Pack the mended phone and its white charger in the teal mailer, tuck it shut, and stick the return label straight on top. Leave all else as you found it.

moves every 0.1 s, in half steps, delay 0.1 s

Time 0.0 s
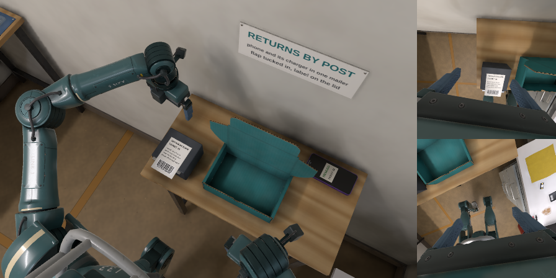C565 R512696262500600499579500438110e550655199 L461713371500600500579499439110e391671345

hold
B501498505
B504493519
B508487537
B511482552
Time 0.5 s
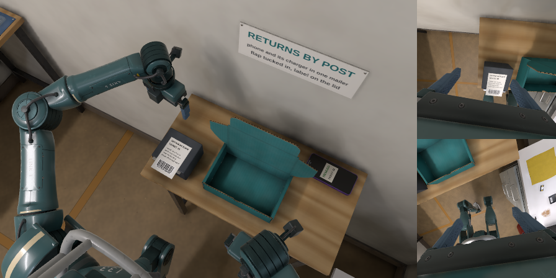C565 R512696265500600499581500441110e552655202 L457713371501600500581499442110e390671344

B513479560
B513478561
B512480558
B510484547
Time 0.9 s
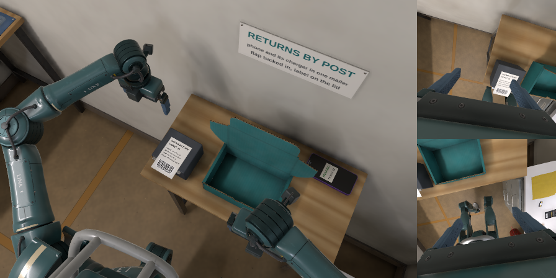C565 R515696278500600499590500457110e565655222 L442713373501600500590499457110e380671334

B506490531
hold
hold
hold
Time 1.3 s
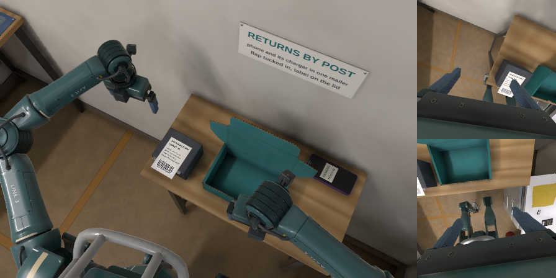C565 R515696284500600499593500464110e570655235 L435713373501600500593499464110e375671327

hold
hold
hold
R517518504502514503500
R536538509504530507497
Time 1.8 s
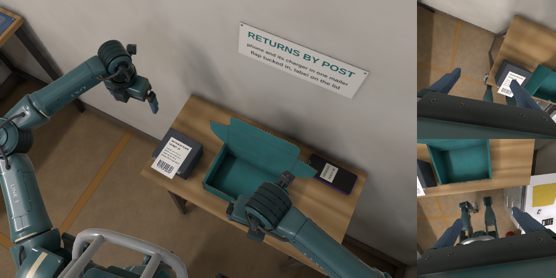C565 R515696283500600499593500464110e570655235 L435713373501600500593499464110e375671327

R545546508504536510500
R543544509504536510496
R541544510504536510500
R541546510504536510500
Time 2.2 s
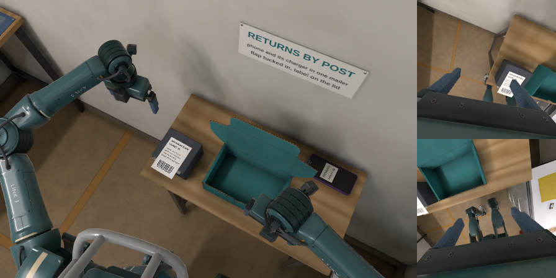C565 R524705286494600503581507442106e576663228 L435713373501600500593499464110e375671327

R544546510504536510500e517534466
R544544510502534511497
R543542509502534511500
R543544509500536512500
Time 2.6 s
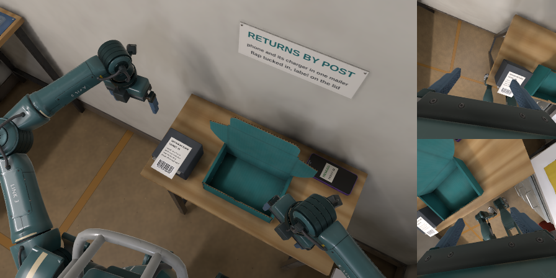C565 R533715288487599507562514422103e580672221 L435713373501600500593499464110e375671327

R542544512500536512500
R543544513499534510500
R543542516497534511500
R545540519498534513497
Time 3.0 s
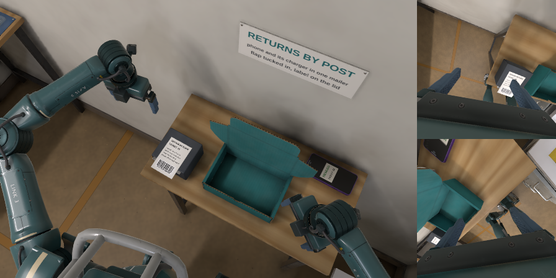C565 R542725290481598511537518409103e583680215 L435713373501600500593499464110e375671327

R545540524498534513500
R547536530498534513500
R546534537497534514500e500500512
R548532543497534514500
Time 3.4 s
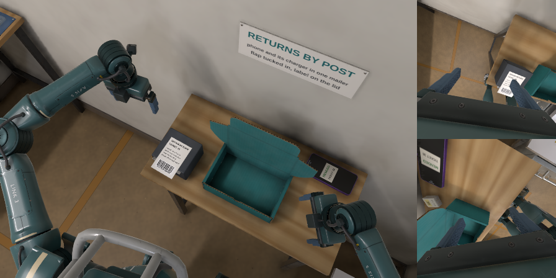C565 R553734296474595515510519402100e583684214 L435713373501600500593499464110e375671327

R550528554497534514500
R552526562495534515500
R552522569494532513500
R553520575492532514500
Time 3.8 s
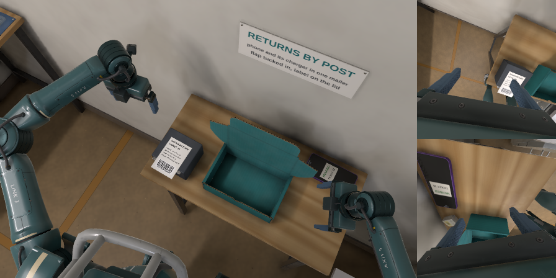C565 R564740308468593520482514403100e583684222 L435713372501600500593499464110e375671327

R554520577493534516500
R554520577493534516500
R550520570494530513500
R542516561496526512500e477518573
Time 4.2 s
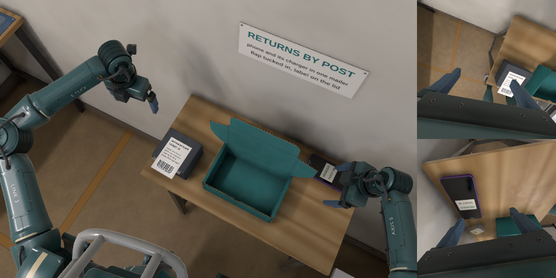C565 R576744324462590523457505410100e581686239 L435713373501600500593499464110e375671327

R525510536498516508500e483508548
R507502512e494502518
R501498502
hold
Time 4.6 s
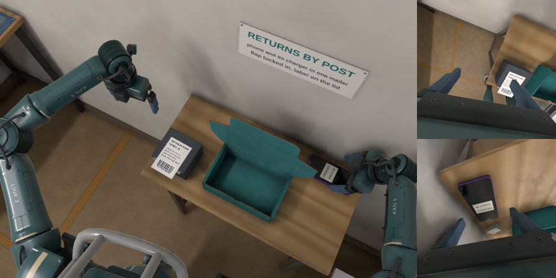C565 R582746333459588526446500416100e577688249 L435714373501600500593499464110e375671327

R498504501
R496524509
R493546519500502500500
R493550519
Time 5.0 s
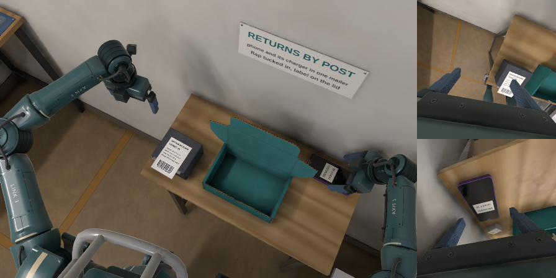C565 R581748334460588526446500416100e577689250 L435713372501600500593499464110e375671327

R493542511
R496540509
R498534508
R500520507
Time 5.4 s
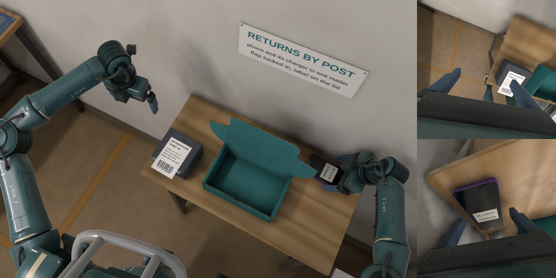C565 R580757336460588527446501416098e576694253 L435713372501600500593499464110e375671327

hold
hold
R501504506
R501502506496500500493
hold
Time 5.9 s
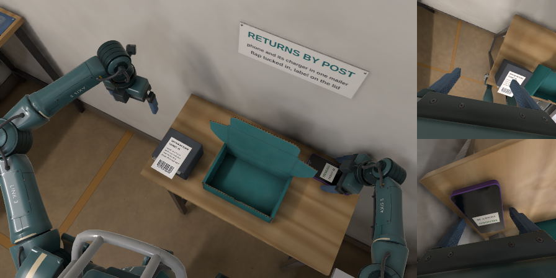C565 R580759336460588527445501416098e576695253 L434713372501600500593499464110e375671327

R499502503497500502493
R498500501498500501493
hold
R500500500500500500493
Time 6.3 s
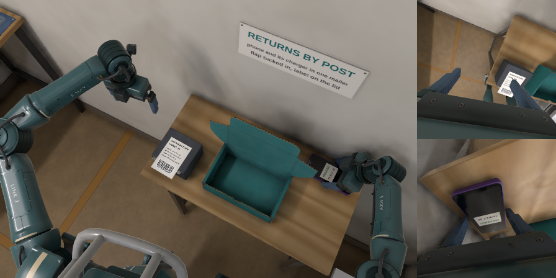C565 R580759337460588526445500416083e575695255 L435713373501600500593499464110e375671327

hold
R502498499500500500493
hold
hold
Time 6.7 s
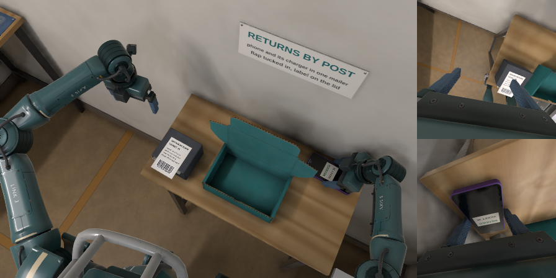C565 R580759337460588526445500416074e575695254 L435713373501600500593499464110e375671327

R500496500
R500478500500500500493
R498456497500500500504
R497436483
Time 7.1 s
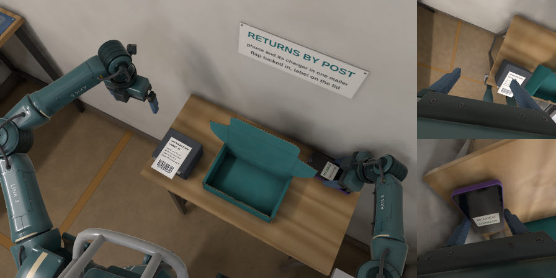C565 R580756337460588526445500416074e575694254 L435713373501600500593499464110e375671327

R494428464
R488446435e528460419
R480470411501502502500
R479482400501502502500
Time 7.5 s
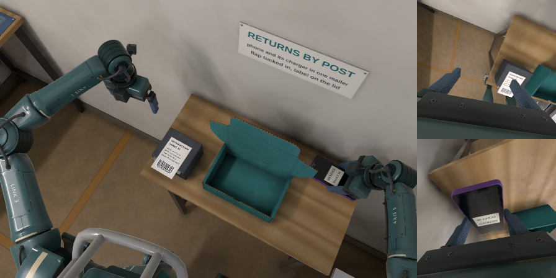C565 R578745329461588526445500416074e579686243 L435713373501600500593499464110e375671327

R477482401
R467482408498502501500
R451484417
R429486450500502500500
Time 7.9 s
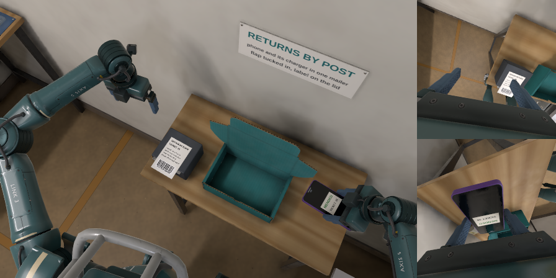C565 R571741305461588527443500418074e584686218 L435713373501600500593499464110e375671327

R411490485501502502500
R407494517501502502500e499482517
R407496536
R408496545500502500500
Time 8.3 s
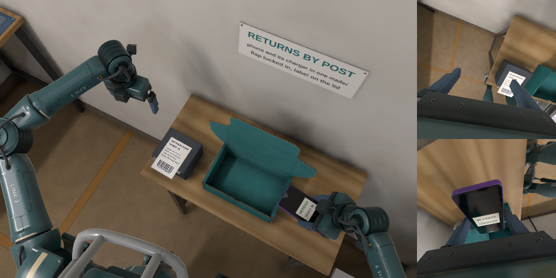C565 R552739304462588528442500419074e584686212 L435714373501600500593499464110e375671327

R410498548501502502500
R412500547501502502500e487470574
R412498547501502502500e480466578
R410498548501502502500
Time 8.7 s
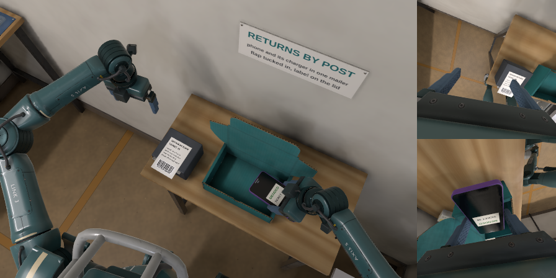C565 R532739314462588528440500420074e582680227 L435713373501600500593499464110e375671327

R412498547501502502500
R421498544501502502500
R431498538
R461498521
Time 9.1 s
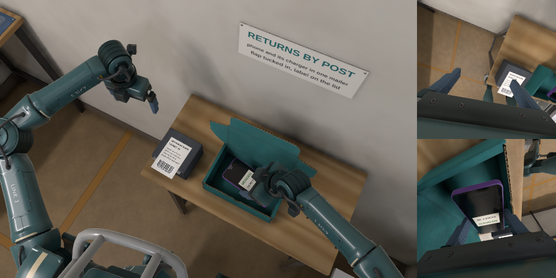C565 R514739324462588529439500421074e576674245 L435713373501600500593499464110e375671327

R488498507500502500500
R500498500
hold
R502504499
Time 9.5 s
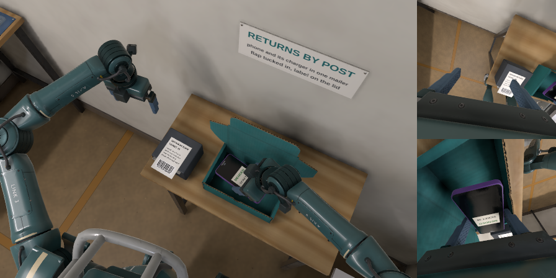C565 R511739326462588529438500421074e573673250 L435713373501600500593499464110e375671327

R503526501497500499500e496504509
R503550501494498499500e494512520
R501562502493498500500
R503562501493500500500
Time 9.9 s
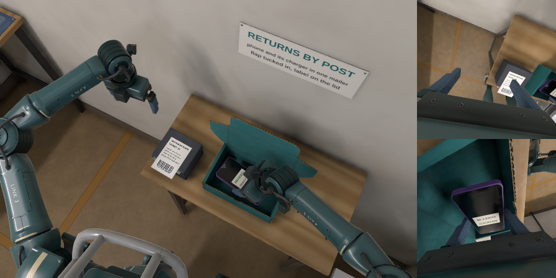C565 R511747326463589526439498421074e573675252 L435713373501600500593499464110e375671327

R502552499
R501538502499500498500
R500528500
R500522500500500500510
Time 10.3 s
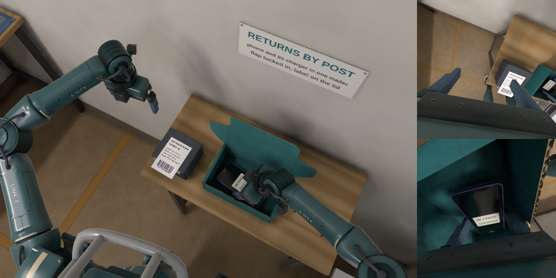C565 R512758326464590523439496421074e572680256 L435713373501600500593499464110e375671327

R500512500500500500505
hold
R502504499
hold
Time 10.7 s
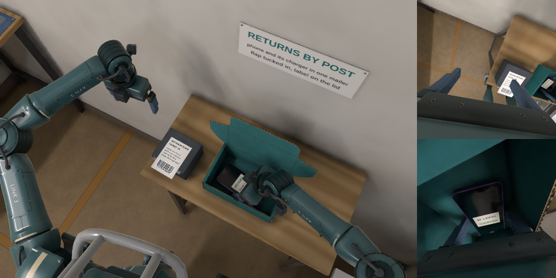C565 R512760326464590524439496421079e572681257 L435713373501600500593499464110e375671327

hold
R507474496
R515442493
R523416491500498500500e510466463
R530408484501496497500
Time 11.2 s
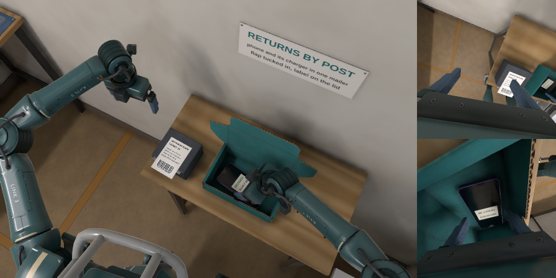C565 R514751325463590524439496421079e573679254 L435714373501600500593499464110e375671327

R553426472505486492500
R576450460507478489500
R590464452509474488500
R592472451509472485500
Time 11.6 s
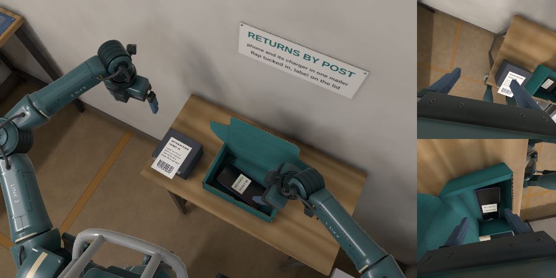C565 R527736318466591523449503414079e577675241 L435713373501600500593499464110e375671327

R593474452509470485500e519516425
R595478456508470486500e513514433
R599486470507470484500e509516450
R601496489507470484500e504512476
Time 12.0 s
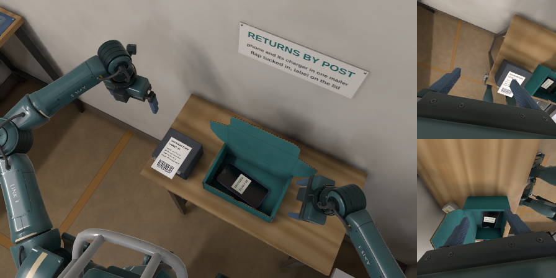C565 R547731308470593523471514405079e582678223 L435713372501600500593499464110e375671327

R594514522504474488500
R577530553504480491500
R559542576502488492500
R544546586501492494500
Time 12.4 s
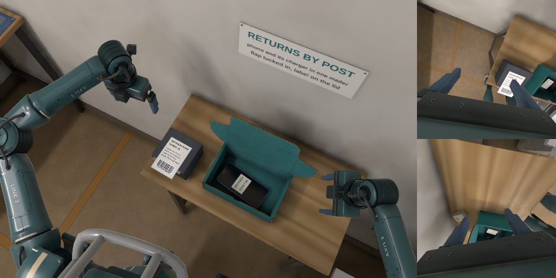C565 R566734314473594522489520403079e582680225 L435713373501600500593499464110e375671327

R529548593502494496500
R512544596502496496500
R481534594
R450522587501498497500e457506587
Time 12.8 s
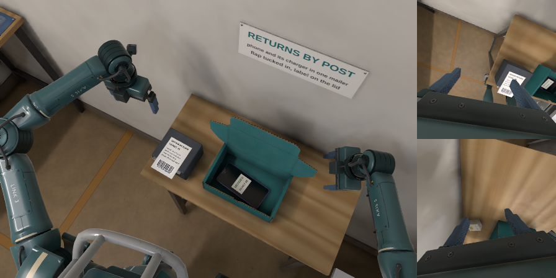C565 R571743334474594522494521402079e578683245 L435713373501600500593499464110e375671327

R424508575e456494574
R411498562502500499500
R416494550
R428494540
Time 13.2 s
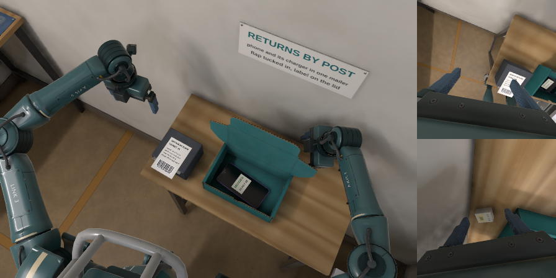C565 R554744349475594522495521402079e569683262 L435713373501600500593499464110e375671327

R456496525
hold
hold
hold
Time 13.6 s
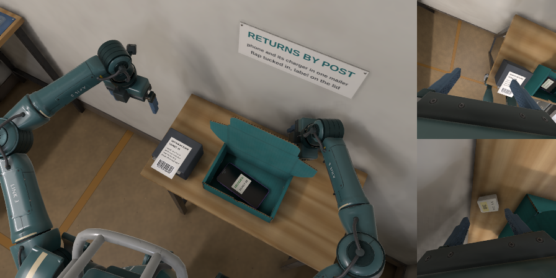C565 R547744354475594522495521402079e565683267 L435713373501600500593499464110e375671327

R498524504
R494548506
R493556507
R494548506
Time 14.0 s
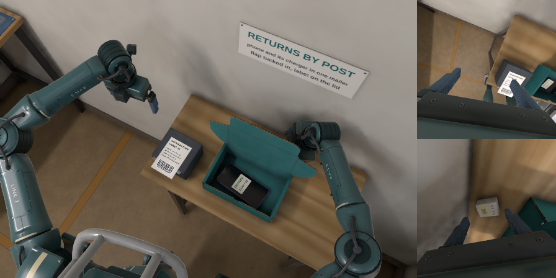C565 R546750354475594522495521402079e564685268 L435713373501600500593499464110e375671327

R497536502
R498526501
R498514501
hold
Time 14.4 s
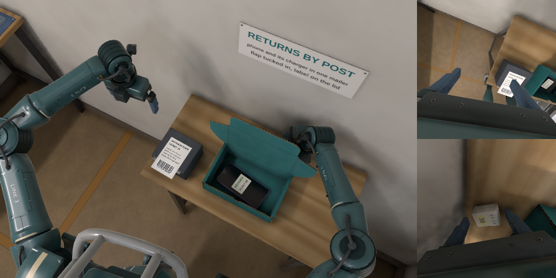C565 R545758355475594522495521402079e563690270 L435713373501600500593499464110e375671327

hold
R500500500500500500495
hold
R500500500500500500495
R500500500500500500495
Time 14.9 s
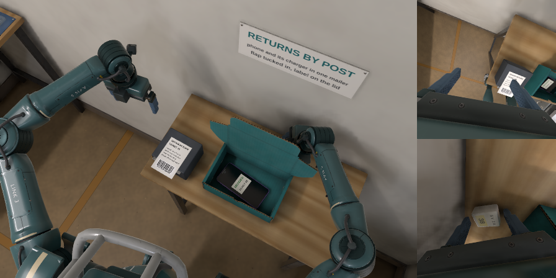C565 R545758355475594522495521402074e563690270 L435713373501600500593499464110e375671327

R500500500500500500495
R500500500502500499495
R500500500500500500495
R500500500500500500495
